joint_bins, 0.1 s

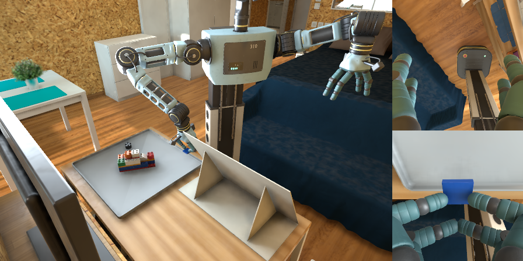R joints -1 92 -45 132 -106 51 10, 230 -284 51, -14 23 -96, -86 -52 0, 20, tips 19 -18 108, 19 18 109, -19 6 108, -19 -6 108. L joints 119 42 -103 86 -69 98 -47, 509 214 393, 0 0 -100, 0 -100 0, 112, tips 19 66 131, 19 -66 131, -19 -66 131, -19 66 131. Torso joints 772. Base. Camera 1164 -471 733, -83 19 -52, 23 97 -2

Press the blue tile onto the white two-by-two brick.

134 149 123 131 150 117 117 11 128 128 128 128 127 127 128 128 127 128 128 128 128 128 128 128 128 128 128 255 128 128 128 128 128 128 128 128 128 128 128 128 128 128 128 128
